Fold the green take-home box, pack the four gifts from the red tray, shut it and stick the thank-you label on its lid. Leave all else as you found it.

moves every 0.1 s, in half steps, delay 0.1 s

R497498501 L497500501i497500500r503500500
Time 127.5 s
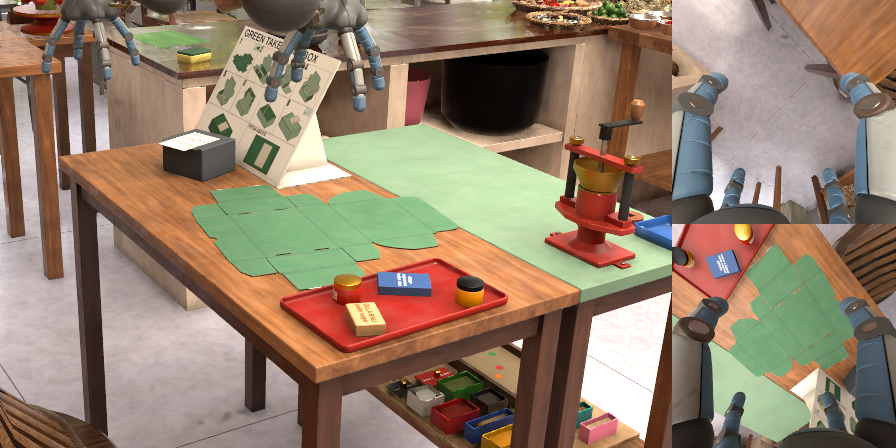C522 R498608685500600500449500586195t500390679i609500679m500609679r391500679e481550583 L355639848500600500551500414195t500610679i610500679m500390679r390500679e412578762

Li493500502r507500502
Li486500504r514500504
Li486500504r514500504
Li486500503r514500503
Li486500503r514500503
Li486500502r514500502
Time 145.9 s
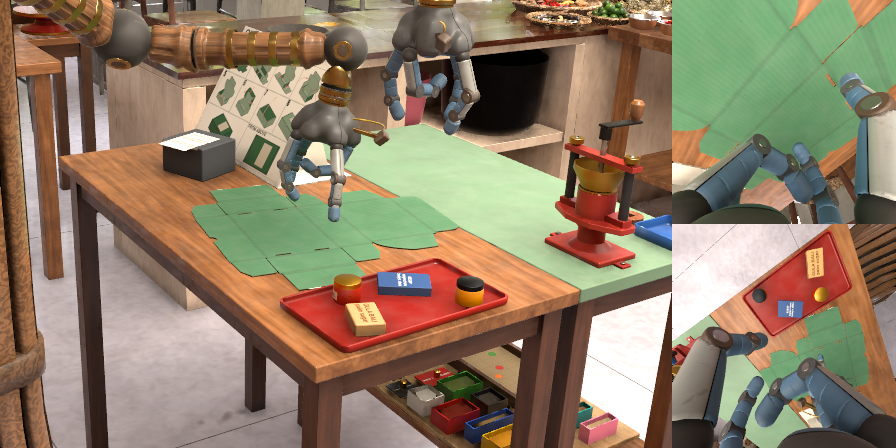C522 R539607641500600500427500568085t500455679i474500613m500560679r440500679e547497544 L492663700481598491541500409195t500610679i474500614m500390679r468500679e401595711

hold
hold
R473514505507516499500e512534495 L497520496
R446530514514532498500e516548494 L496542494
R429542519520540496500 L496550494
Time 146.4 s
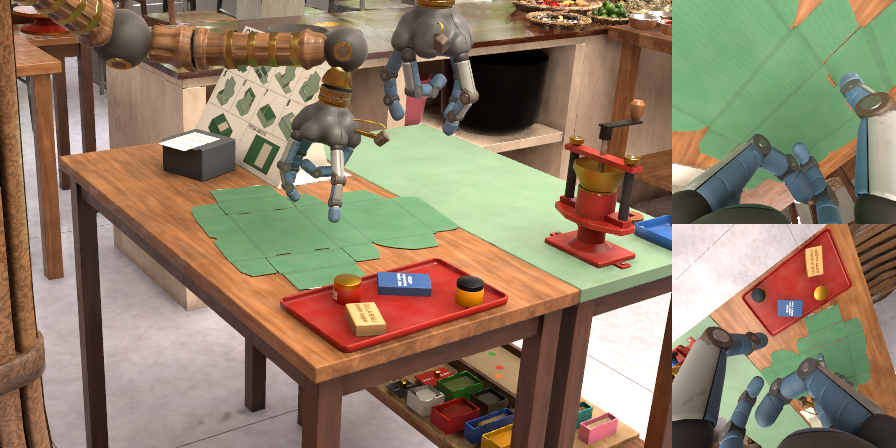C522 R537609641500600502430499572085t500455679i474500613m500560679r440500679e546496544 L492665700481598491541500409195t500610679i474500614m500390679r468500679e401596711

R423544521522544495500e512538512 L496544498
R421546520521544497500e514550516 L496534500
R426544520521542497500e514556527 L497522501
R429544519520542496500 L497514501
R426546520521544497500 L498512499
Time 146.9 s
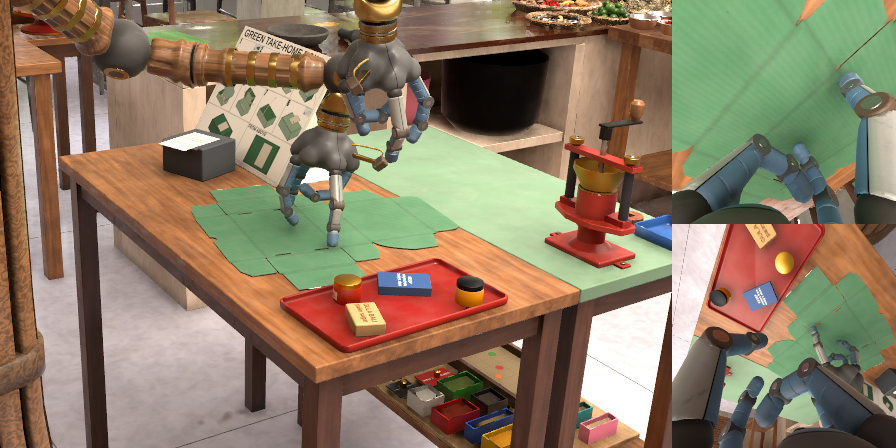C522 R519621647508598519463485592085t500455679i474500613m500560679r440500679e550507547 L492676699481598491541500409195t500610679i474500614m500390679r468500679e401599708

R423546521521546497500 L496512498
R420548523521548497500 L496512500
R416552526524550496500 L496512500500500500500m502502501
R414554525525550494500
R414554525525550494500e467640600 Lm501501501
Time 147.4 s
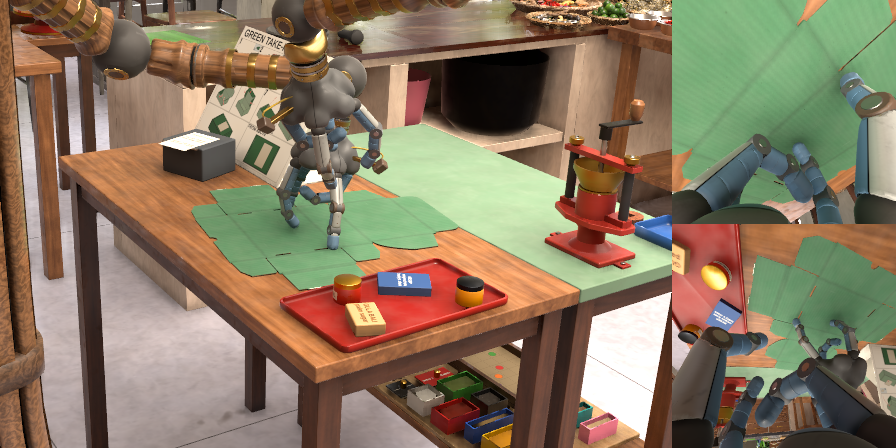C522 R499634654522592532504467594085t500455679i474500613m500560679r440500679e552534563 L492677699481598492540500408195t500610678i474500614m499389678r468500679e401599707

R413554524524552496500e449642604
R414554525524552496500e432642603
R414554525523552493500e418638600
R416554526523552493500e404632593
R414554527523550493500e393626579
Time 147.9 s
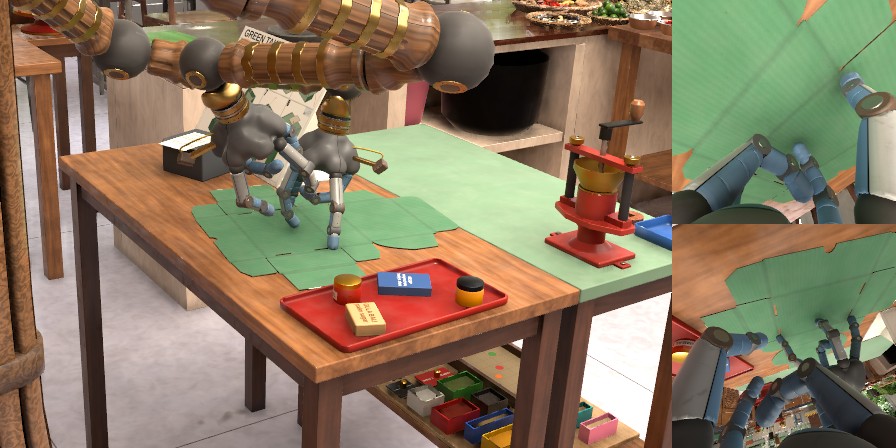C522 R479647660540584536540448576085t500455679i474500613m500560679r440500679e537573590 L492677699481598492540500408195t500611678i474500614m498389679r468500679e402599707

R417552524522548495500e389612564
R431544518520540496500e409564565
R446536514515532496500e435496588
R457532515512526497500e446460598
R470534512510518498500e459478562
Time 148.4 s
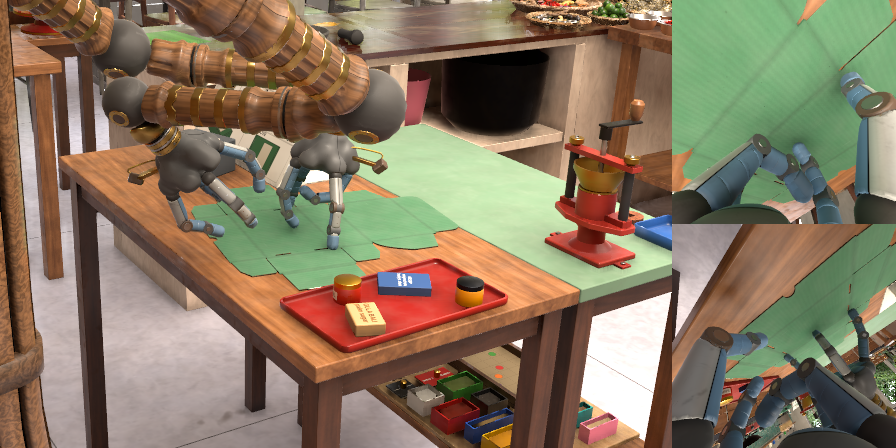C522 R457661667559575530564434539085t500455679i474500613m500560679r440500679e512594611 L492677699481598492540501408195t500611678i474500614m498389679r468500679e402599707

R485536504504510500500e475504519
R495522497
R499506497
hold
hold
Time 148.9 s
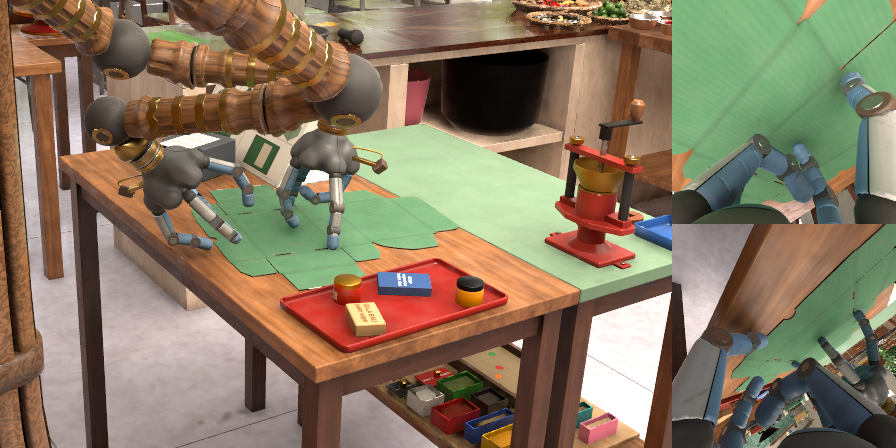C522 R453668668563573528567431530085t500455679i474500613m500560679r440500679e505592619 L492677699481598492540501408195t500611678i474500614m498389679r468500679e402599707

hold
hold
R502500501
hold
hold
R501498498
